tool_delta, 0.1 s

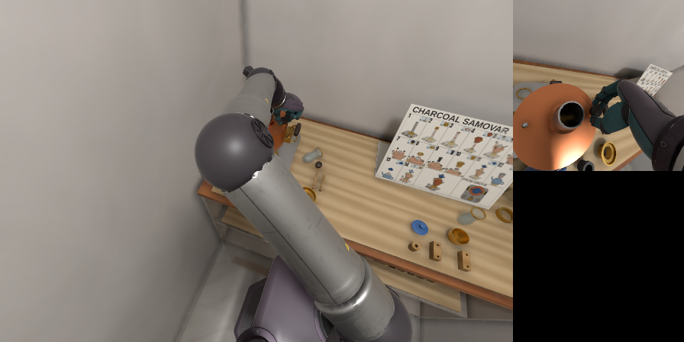R 96 603 566, -1 100 0, 83 1 56, 19, tips 15 29 124, 24 64 125, 6 63 125, -10 41 57, -21 41 52. Base. Camera 858, 0 86 51, 100 0 0

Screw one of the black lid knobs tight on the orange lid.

R500500500499499518485t503520493i498489496m500490496r499500500l500501498 B500500500
